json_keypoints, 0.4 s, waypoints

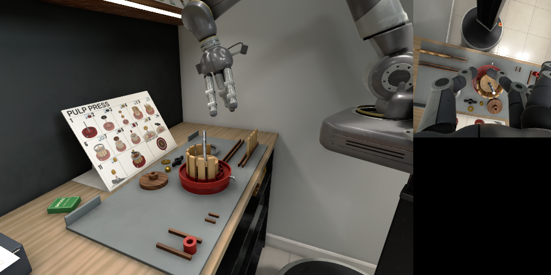R 402 254 276, -32 -19 -93, -56 83 2, 19, tips 0 -22 176, 30 123 159, 0 20 178, -30 119 162. Base. Camera -89 778 429, 71 -61 -35, -65 -76 -2
{"arm": {"points": [439.9, 277.1, 387.8, 412.6, 238.1, 275.9, 390.5, 270.7, 276.8], "thumb": [0.0, -22.4, 175.7], "index": [30.3, 122.9, 158.6], "middle": [0.0, 20.2, 178.0], "ring": [-30.3, 119.4, 161.7]}, "base": [0.0, 0.0, 0.000]}

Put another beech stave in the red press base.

{"arm": {"points": [432.3, 152.8, 359.6, 424.0, 133.9, 239.8, 422.9, 173.3, 240.1], "thumb": [0.0, -22.1, 175.6], "index": [30.3, 125.0, 156.4], "middle": [0.0, 20.3, 177.9], "ring": [-30.3, 121.8, 159.2]}, "base": [-0.1, 0.0, 0.000]}
